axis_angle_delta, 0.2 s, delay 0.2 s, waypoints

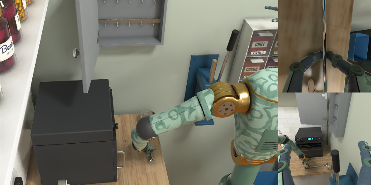R 341 -99 1571, 13 99 -7, 99 -13 8, 83, tips 0 -50 96, 0 49 97. L 233 353 932, 42 -36 -83, 4 -91 41, 0, tips 0 7 96, 0 -4 96. Camera -764 568 2128, 76 -12 -64, -12 -99 4

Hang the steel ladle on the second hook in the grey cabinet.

right position: 0.0 0.0 0.0; rotation: 0.65 -0.70 -0.31 0.1
left position: 0.3 0.2 2.2; rotation: 0.99 0.17 -0.01 0.7; thumb: 0.0 -1.2 -0.7; index: 0.0 1.7 -0.9
